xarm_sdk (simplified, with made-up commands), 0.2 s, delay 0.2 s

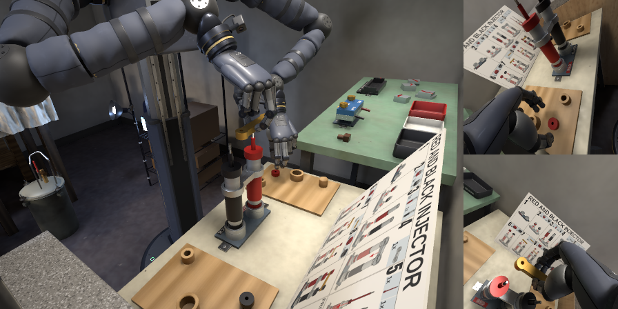R 475 17 280, 0 0 -100, 91 41 0, 13, tips 15 32 123, 23 60 125, 6 60 124, -10 43 56, -22 42 50. L 320 196 68, 0 0 -100, -94 34 0, 49, tips 15 -15 124, 24 -79 126, 6 -78 126, -10 -40 66, -21 -39 60. Base. Camera 883 -253 475, -78 41 -47, 49 87 -6
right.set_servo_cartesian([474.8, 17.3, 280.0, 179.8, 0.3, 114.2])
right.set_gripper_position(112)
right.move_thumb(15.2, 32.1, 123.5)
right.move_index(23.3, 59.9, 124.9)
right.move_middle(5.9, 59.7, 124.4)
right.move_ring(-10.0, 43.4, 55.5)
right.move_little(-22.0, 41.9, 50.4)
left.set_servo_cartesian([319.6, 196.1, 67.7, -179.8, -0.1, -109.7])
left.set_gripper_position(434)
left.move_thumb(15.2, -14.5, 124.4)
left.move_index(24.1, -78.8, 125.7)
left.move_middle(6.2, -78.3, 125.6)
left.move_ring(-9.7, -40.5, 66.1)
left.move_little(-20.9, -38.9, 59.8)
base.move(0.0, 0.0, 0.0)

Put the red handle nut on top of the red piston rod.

right.set_servo_cartesian([445.1, 5.3, 267.1, 180.2, 0.0, 115.1])
right.set_gripper_position(0)
right.move_thumb(16.8, 51.6, 116.9)
right.move_index(21.7, 49.9, 121.3)
right.move_middle(5.5, 50.2, 120.3)
right.move_ring(-10.1, 43.6, 55.4)
right.move_little(-21.3, 41.0, 50.9)
left.set_servo_cartesian([317.9, 195.1, 35.5, -179.9, 0.4, -110.2])
left.set_gripper_position(313)
left.move_thumb(15.3, -21.8, 123.4)
left.move_index(23.1, -72.0, 124.7)
left.move_middle(6.1, -71.1, 124.6)
left.move_little(-20.6, -38.9, 59.9)
